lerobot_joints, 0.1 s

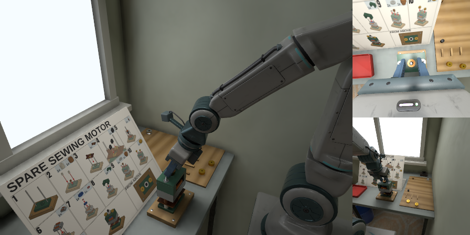R joints 6 -8 12 142 -5 22 12, 413 29 156, 41 -1 -91, -3 -100 0, 31. Torso joints 446. Base. Camera 173 511 626, 37 -79 -48, -90 -43 1
{"j1.pos": 6.1, "j2.pos": -7.8, "j3.pos": 12.1, "j4.pos": 142.1, "j5.pos": -4.7, "j6.pos": 21.5, "j7.pos": 12.1, "grip.pos": 28, "t1.pos": 446.4, "forward.pos": 0.0, "left.pos": 0.0, "turn_left.pos": 0.0}

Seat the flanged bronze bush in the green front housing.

{"j1.pos": 6.1, "j2.pos": -7.7, "j3.pos": 12.1, "j4.pos": 141.9, "j5.pos": -4.6, "j6.pos": 22.0, "j7.pos": 12.0, "grip.pos": 32, "t1.pos": 446.5, "forward.pos": 0.0, "left.pos": 0.0, "turn_left.pos": 0.0}
